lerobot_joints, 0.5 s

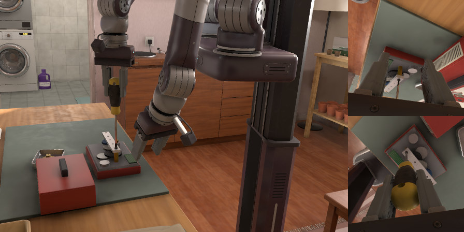R joints -49 45 20 65 0 51 152, 388 192 1087, -1 0 -100, 97 -23 -1, 32. L joints 49 11 83 71 51 35 -155, 308 322 970, 25 -40 -88, 86 51 1, 50. Torso joints 884. Base. Camera 352 1134 1331, -13 -94 -31, -99 12 4
{"right_j1.pos": -49.1, "right_j2.pos": 44.7, "right_j3.pos": 20.2, "right_j4.pos": 64.6, "right_j5.pos": 0.3, "right_j6.pos": 50.6, "right_j7.pos": 152.3, "right_grip.pos": 34, "left_j1.pos": 48.9, "left_j2.pos": 10.7, "left_j3.pos": 82.7, "left_j4.pos": 71.1, "left_j5.pos": 50.5, "left_j6.pos": 35.4, "left_j7.pos": -155.2, "left_grip.pos": 53, "t1.pos": 884.5, "forward.pos": 0.0, "left.pos": 0.0, "turn_left.pos": 0.0}

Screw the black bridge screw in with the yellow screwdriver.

{"right_j1.pos": -49.1, "right_j2.pos": 45.0, "right_j3.pos": 20.2, "right_j4.pos": 64.4, "right_j5.pos": 0.4, "right_j6.pos": 50.5, "right_j7.pos": 165.1, "right_grip.pos": 0, "left_j1.pos": 48.9, "left_j2.pos": 10.7, "left_j3.pos": 82.6, "left_j4.pos": 71.1, "left_j5.pos": 50.4, "left_j6.pos": 35.4, "left_j7.pos": -155.1, "left_grip.pos": 53, "t1.pos": 884.4, "forward.pos": 0.0, "left.pos": 0.0, "turn_left.pos": 0.0}
